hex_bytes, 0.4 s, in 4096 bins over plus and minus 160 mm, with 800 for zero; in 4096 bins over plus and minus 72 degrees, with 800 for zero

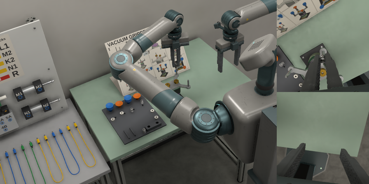R 313 1177 1439, 0 100 0, 89 0 45, 84. L 61 1167 1480, 0 100 0, 100 0 8, 13. Base. Camera 1355, -7 67 74, 99 11 0

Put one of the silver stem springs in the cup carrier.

8008008008008008005847F980293F800800800FFF800800800
